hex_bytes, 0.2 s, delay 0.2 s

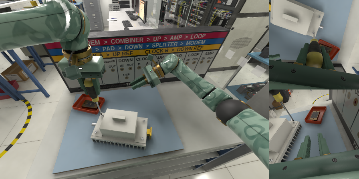R -4 365 407, -86 46 -20, -22 1 98, 20. L -148 270 272, 0 100 -1, -100 0 3, 29. Base. Head -7 44. Camera 493, 0 70 72, 100 0 0

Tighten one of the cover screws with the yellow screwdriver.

800800800800800800D057FC8057F57FF7FA2ACFFF800800800800800
